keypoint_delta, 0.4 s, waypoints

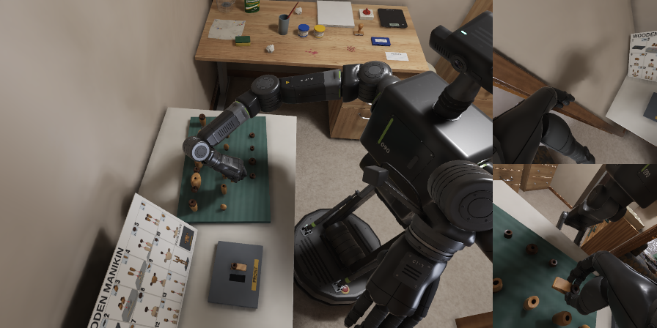R -56 945 574, 4 100 0, 100 -4 -2, 14, tips 15 29 124, 23 58 125, 6 59 125, -10 41 58, -21 40 53. L 193 523 95, 0 100 0, 58 0 81, 96, tips 15 12 123, 21 -106 124, 4 -106 125, -13 -107 122, -28 -104 102. Base. Camera 1050, -1 83 55, 100 1 0

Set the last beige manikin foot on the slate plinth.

R500469438516500503486501491t502514495i499492497m500493497r499501498l500500500 L500500500500500499500500499 B500501500
